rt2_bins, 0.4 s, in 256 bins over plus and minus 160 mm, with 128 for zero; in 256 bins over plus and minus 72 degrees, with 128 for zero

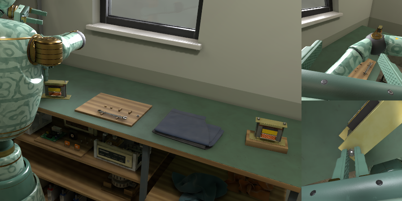R 482 52 110, 1 -1 -100, -31 -95 1, 12. L 399 -11 472, 38 -91 -18, -92 -35 -15, 110. Base. Camera -1065 -926 815, 89 20 -42, 25 -97 7

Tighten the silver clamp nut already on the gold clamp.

0 127 128 128 128 127 47 255 128 128 128 128 128 128 0 128 128 128
